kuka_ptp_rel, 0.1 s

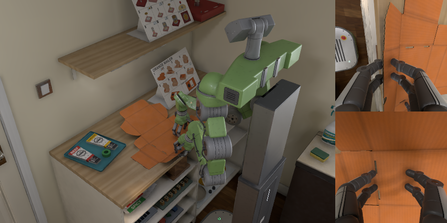R joints -19 -14 50 65 131 128 64, 450 -88 20, 0 -7 -100, 3 100 -7, 65, tips 18 -41 147, 18 40 146, -18 40 146, -18 -41 146. L joints -39 -44 35 110 135 95 10, 348 68 32, 45 -1 -89, 89 -1 45, 0, tips 18 5 145, 18 -9 146, -18 -9 146, -18 6 145. Torso joints 792. Base. Camera -558 1215 1357, 53 -61 -58, -76 -65 0

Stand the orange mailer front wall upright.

R: PTP_REL {A1 -0.01, A2 0.10, A3 -0.09, A4 -0.06, A5 0.05, A6 -0.08, A7 0.06}
R: GRIP(65.3)
L: PTP_REL {A1 1.94, A2 1.40, A3 2.21, A4 -2.07, A5 -0.26, A6 5.06, A7 -4.60}
